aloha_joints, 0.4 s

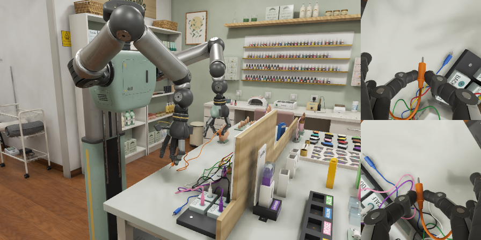R joints 119 18 -128 118 -65 13 35, 442 -153 967, -1 -21 -98, -84 53 -10, 5, tips 0 -14 145, 23 78 145, 0 9 146, -23 78 145. L joints 122 41 -130 123 -67 8 12, 453 246 980, 3 8 -100, 89 45 6, 5, tips 0 13 144, 23 -78 145, 0 -10 146, -23 -77 145. Torso joints 768. Base. Camera 915 -890 1323, -51 83 -23, 85 53 1
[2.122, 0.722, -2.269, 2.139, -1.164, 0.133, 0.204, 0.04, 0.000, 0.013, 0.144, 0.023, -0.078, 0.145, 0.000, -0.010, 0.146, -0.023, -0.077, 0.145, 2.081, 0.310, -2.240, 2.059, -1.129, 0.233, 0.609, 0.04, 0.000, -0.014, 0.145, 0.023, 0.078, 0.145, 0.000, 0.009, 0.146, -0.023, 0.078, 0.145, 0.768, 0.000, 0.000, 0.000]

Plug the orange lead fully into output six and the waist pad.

[2.075, 0.916, -2.171, 2.046, -1.035, 0.171, -0.040, 0.00, 0.000, -0.012, 0.131, 0.023, -0.078, 0.145, 0.000, 0.024, 0.123, -0.023, -0.078, 0.145, 2.085, 0.416, -2.177, 2.028, -0.994, 0.173, 0.525, 0.00, 0.000, 0.011, 0.132, 0.023, 0.078, 0.145, 0.000, -0.027, 0.122, -0.023, 0.078, 0.145, 0.767, 0.000, 0.000, 0.000]
